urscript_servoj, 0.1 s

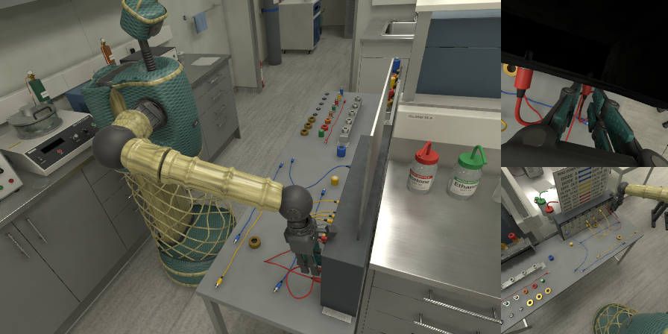R joints 129 54 30 75 -62 -63 13, 841 -636 123, 17 -1 -99, -14 -99 -1, 23. Torso joints 614. Camera 915 -1163 875, -30 74 -60, 95 28 -12
servoj([2.2558, 0.9463, 0.5232, 1.3018, -1.0895, -1.0954, 0.2256])
rq_move(204)
set_torso([0.614])

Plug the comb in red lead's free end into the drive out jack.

servoj([2.3159, 0.9529, 0.5056, 1.3278, -1.0915, -1.1271, 0.2358])
